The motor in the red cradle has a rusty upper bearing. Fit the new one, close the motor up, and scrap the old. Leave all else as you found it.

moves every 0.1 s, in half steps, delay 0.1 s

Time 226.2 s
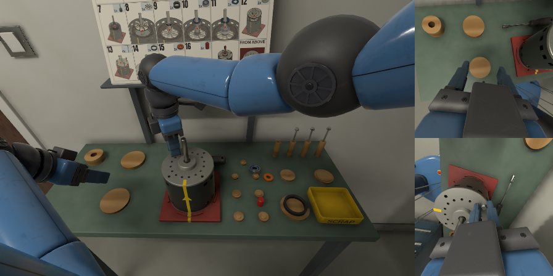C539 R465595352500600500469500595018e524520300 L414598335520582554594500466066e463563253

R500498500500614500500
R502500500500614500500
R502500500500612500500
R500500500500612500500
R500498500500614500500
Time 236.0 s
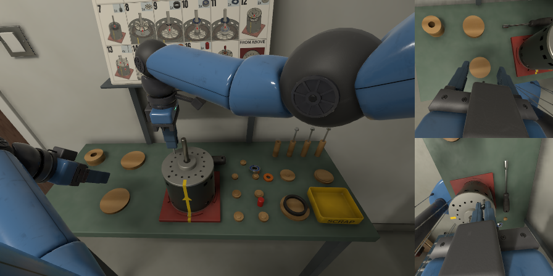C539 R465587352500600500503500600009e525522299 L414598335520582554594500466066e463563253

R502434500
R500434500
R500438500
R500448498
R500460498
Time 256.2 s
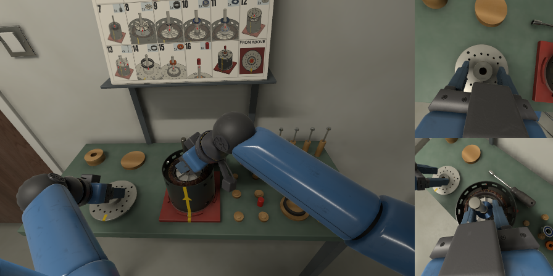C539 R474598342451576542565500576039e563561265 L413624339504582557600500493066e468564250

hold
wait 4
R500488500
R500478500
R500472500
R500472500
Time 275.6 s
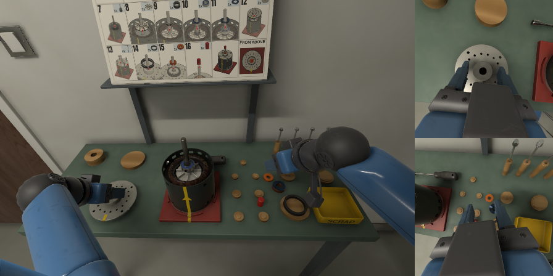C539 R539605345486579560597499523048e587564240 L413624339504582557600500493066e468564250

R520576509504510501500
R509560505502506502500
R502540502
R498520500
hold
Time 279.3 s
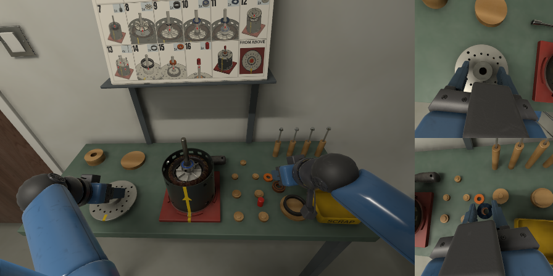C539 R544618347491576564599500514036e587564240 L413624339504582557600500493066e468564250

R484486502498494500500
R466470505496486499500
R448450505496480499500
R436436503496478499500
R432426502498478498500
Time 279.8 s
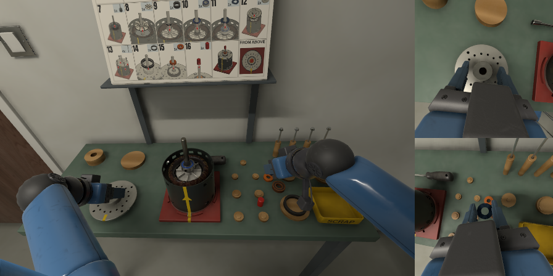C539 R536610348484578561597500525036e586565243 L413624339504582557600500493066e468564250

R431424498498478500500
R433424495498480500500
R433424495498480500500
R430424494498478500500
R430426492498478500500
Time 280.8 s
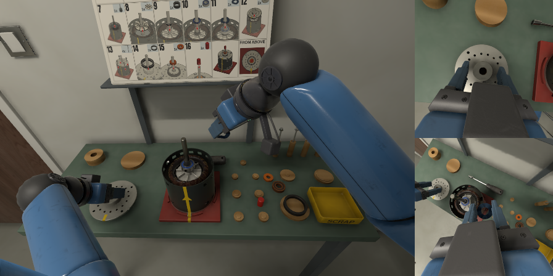C539 R495569344462579549579500562036e568562264 L413624339504582557600500493066e468564250

R412460490502480502500
R422482493503482504500
R439504497503484504500
R465520497502488502500
R488528498500494502500
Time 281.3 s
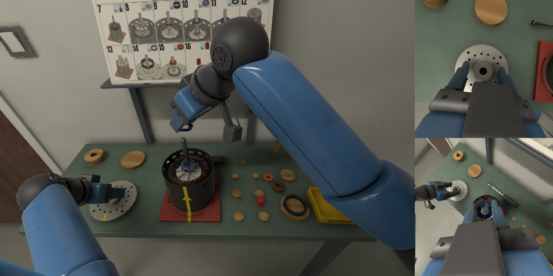C539 R476563343453577543568500574036e556557271 L413624339504582557600500493066e468564250

R498522498
hold
hold
hold
hold
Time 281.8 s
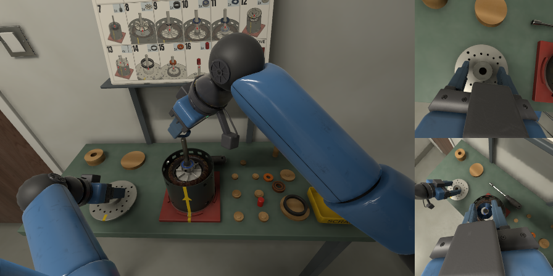C539 R474568342451577542566500575036e556558271 L413624339504582557600500493066e468564250

hold
hold
R500510502
R498520502
R500520502
R500516500
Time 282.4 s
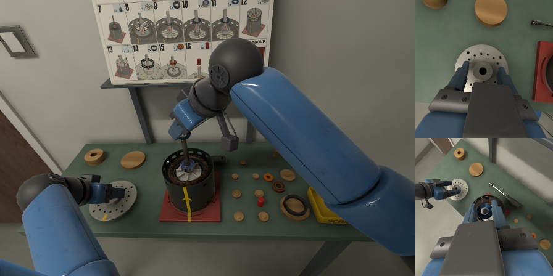C539 R474570343452577542566500575036e557558270 L413624339504582557600500493066e468564250

R500514500
R500512500
R500506500502498500500
hold
R500500500500500500500
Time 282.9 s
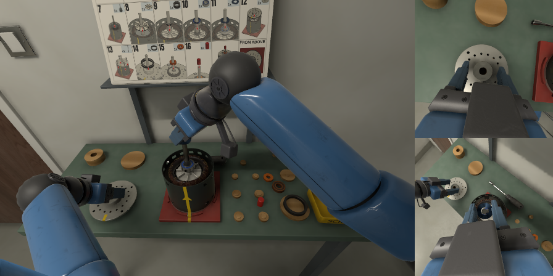C539 R474573343451577542566500575036e558559269 L413624339504582557600500493066e468564250

hold
R500502500
R500518500
R502540498
R502552498
R500558500
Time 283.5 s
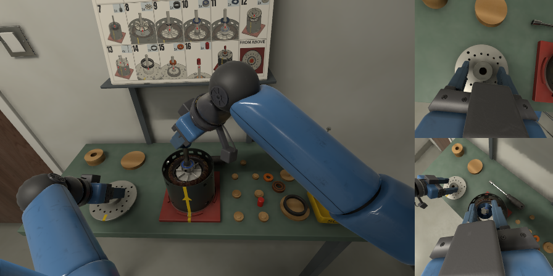C539 R474578343451577542565500576036e559559269 L413624339504582557600500493066e468564250

R500550500
R500540500
R500530500
R502520500
R502510500
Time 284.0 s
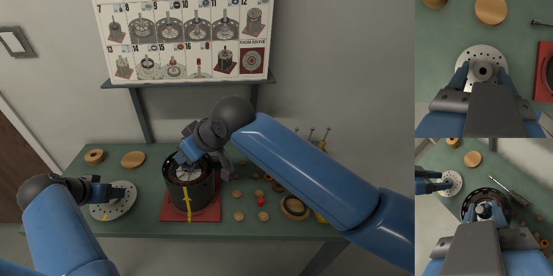C539 R473591343451576542565500576036e561560267 L413624339504582557600500493066e468564250

R500502500
hold
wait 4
R500498500
hold
hold
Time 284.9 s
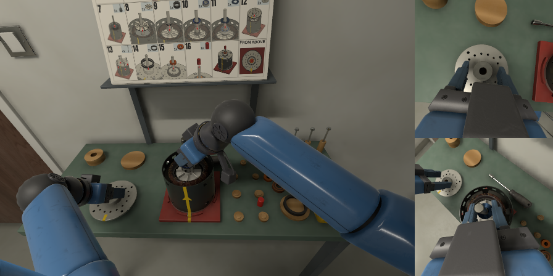C539 R474592343451577542565500576036e562560266 L413624339504582557600500493066e468564250

R500506500
R500512500
R500514500
R500510500
R500506500
hold
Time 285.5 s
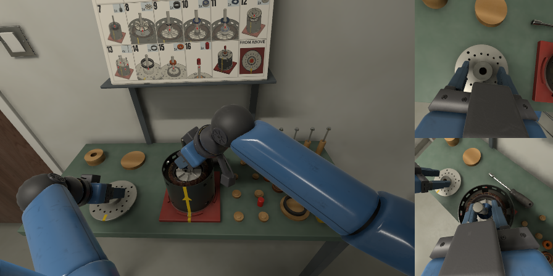C539 R473594343451576542565500576036e562561266 L413624339504582557600500493066e468564250

hold
R500500500
R500498500500500500515
R500498502500500500512
hold
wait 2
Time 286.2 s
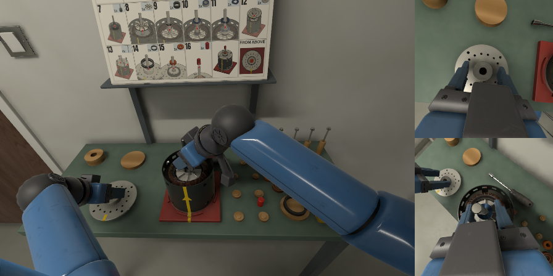C539 R474594343451576542565500576051e562560266 L413624339504582557600500493066e468564250

hold
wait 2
L500508500
L500514502
L500516502
L500514500
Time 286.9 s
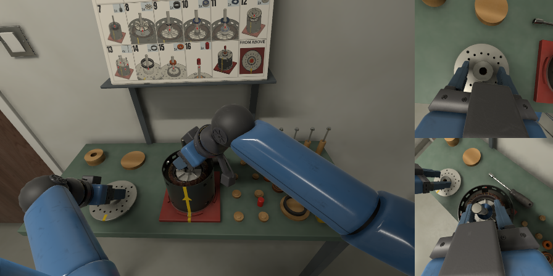C539 R474594343451576542565500576048e562560266 L413625339504582557600500493066e467564250

hold
L500500500
L500500500500500500460
L502500500500500500460
L500498500500500500460
hold
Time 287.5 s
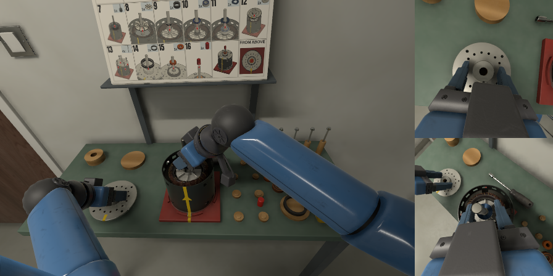C539 R474594343451576542565500576048e562560266 L414628339504582557600500493066e467564251

L500500500500500500460
L500500500500500502490
L500500500500500502490
L500500500500500500490
hold
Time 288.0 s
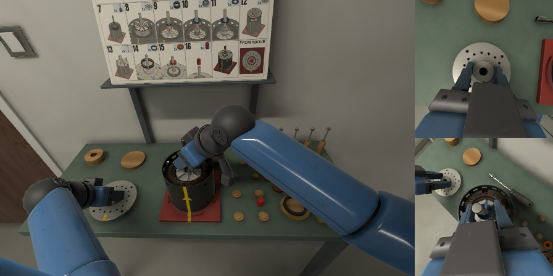C539 R474594343451576542565500576048e562560266 L414627339504582557600500493050e467564250

hold
hold
hold
L500484500
L500466500
L500456500
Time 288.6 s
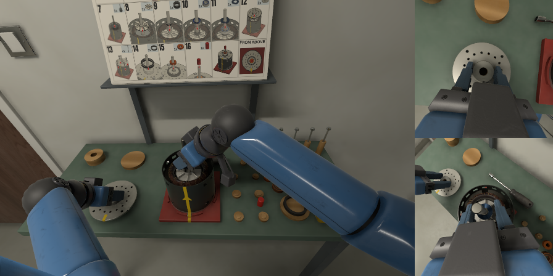C539 R473594343451576542565500576048e562561266 L414626339504582557600500493050e467564250

L502460498
L502474498
L500490500
hold
hold
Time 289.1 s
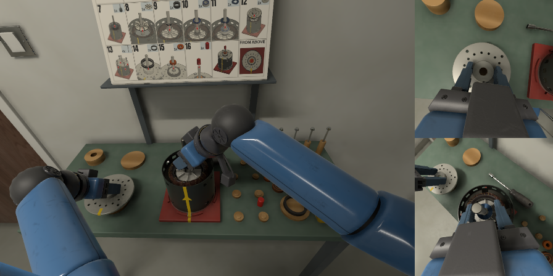C539 R474594343451576542565500576048e562560266 L414619339504582557600500493050e468564250

hold
hold
R502480498 L510482501
R505462495500500498475 L523462505
R518454487499496492500 L537442507
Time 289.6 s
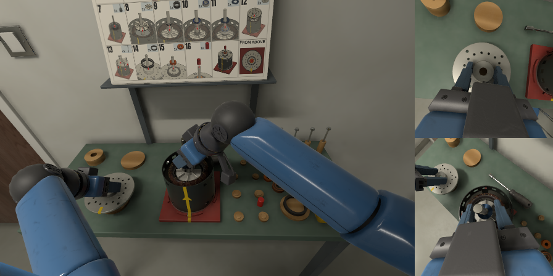C539 R474593343451577542565500576048e562560266 L414617339504582557600500493050e469564249

R537458479498490486500 L548426507
R565468477495486482500 L551418505
R588478479495484478500 L553416505
R599488488495486478500 L553418505
R603496500495486480500 L555420504
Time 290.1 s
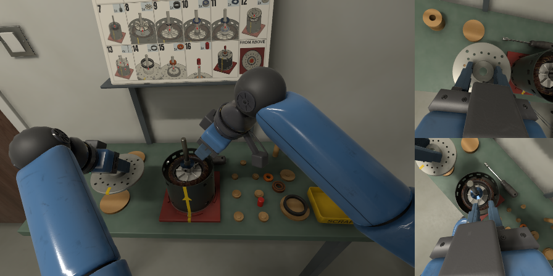C539 R490582338459584535556493582023e565562265 L428596341503582557600500493050e473565246

R602502510493486481500 L557420506
R600506520493486481500 L559422504
R599510528493486481500 L563426503
R596510535494486483500 L567428503
R593510543494486483500 L573432502
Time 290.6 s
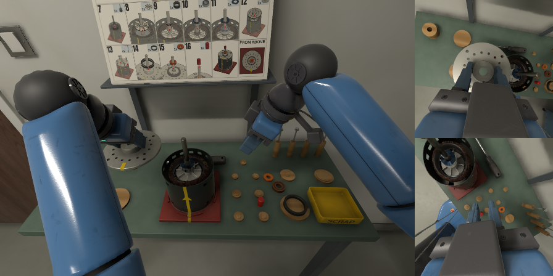C539 R517583343470592525543489590023e572563265 L445575342503582557600500493050e474565245

R590512550494484483500 L577440503
R583514557494484483500 L583452504
R577514562494486483500 L587462504
R572512567492484483500 L581482503
R565512572492484483500 L569504502
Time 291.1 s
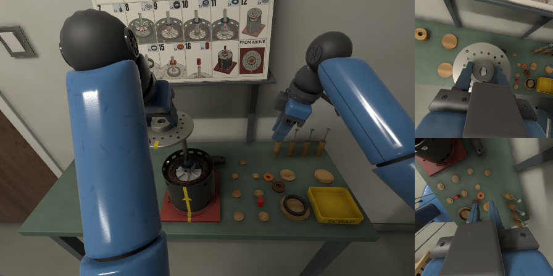C539 R540587358482597515527490596023e573560276 L467561342503582557600501493050e474565248

R554514579492482483500 L545520502
R544516581489480481500 L520528501
R526520571489482481500 L506520499
R508526559490484483500
R501530534494488489500
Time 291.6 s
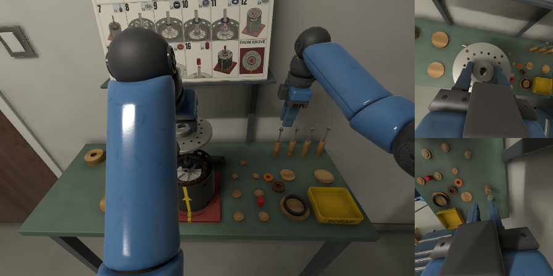C539 R552592377495600504510497599023e572549298 L476566343504582557600500493050e475565244

R500530512499492494500
R500518500
R498504498
hold
hold
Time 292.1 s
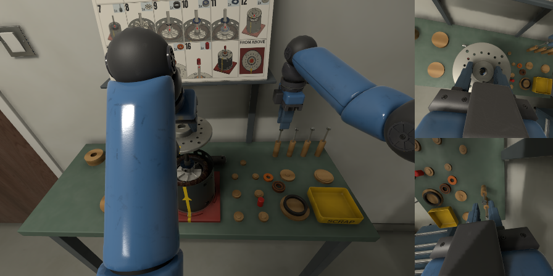C539 R552597382500600500503500600023e570544304 L476566343504582557600500493050e475565244

hold
L500512500
L500524498
L500528498
L500528498
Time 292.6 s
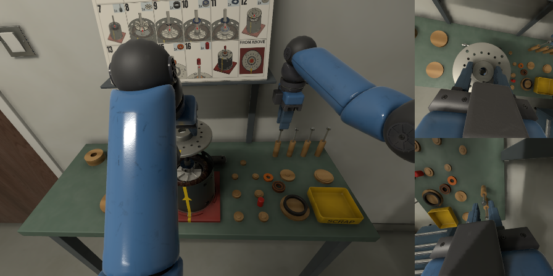C539 R552598382500600500503500600023e570545304 L475570343504582557600500493050e475565242

L500526498
L500524498
L500514500
hold
L500498498
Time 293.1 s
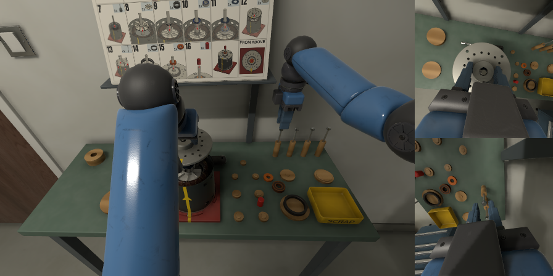C539 R552598382500600501503499600023e570545304 L475576343504582557600500493050e475565238

hold
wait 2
L500518498
L500540500
L500550500
L500552498
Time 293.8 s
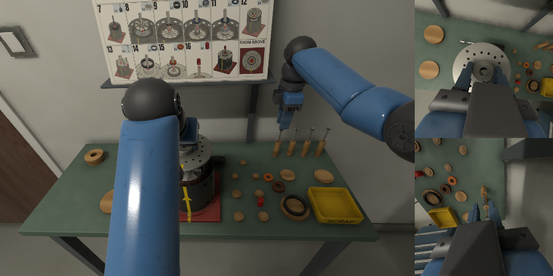C539 R552598382500600500503499600023e570545304 L475582343504582557600500493050e475565236

L502546498
L502532498
L500524498
L500518498
L500510498
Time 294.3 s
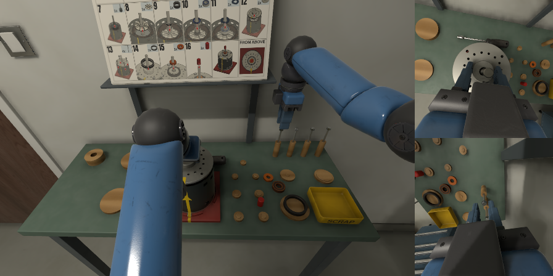C539 R552598382500600501503499600023e570545304 L475593343504582557600500493050e475564232

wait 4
L500496500
L500496502
hold
hold
L500500500
L500504500
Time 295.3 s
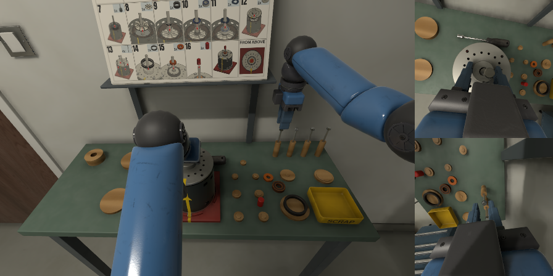C539 R552598382500600501503499600023e570545304 L475594343504582557600500493050e475564232

L500508500
L498508500
R500500502 L498508500
hold
hold
